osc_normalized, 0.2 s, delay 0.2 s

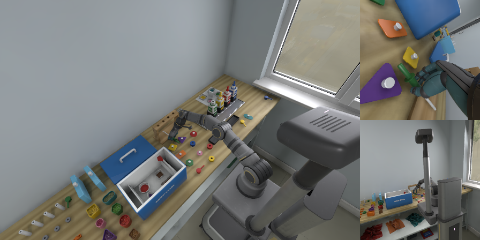R 643 47 18, 24 0 -97, 0 100 0, 14, tips 13 24 105, 21 50 106, 6 51 105. Base. Camera 8 505 1059, 51 -44 -74, -70 -71 -6

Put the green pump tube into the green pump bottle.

[-0.006, -0.004, 0.038, 0.000, 0.000, 0.000, 1.00, 0.003, 0.029, -0.010, 0.001, -0.008, 0.000, 0.000, 0.000, 0.000, 0.000, 0.000, 0.000]
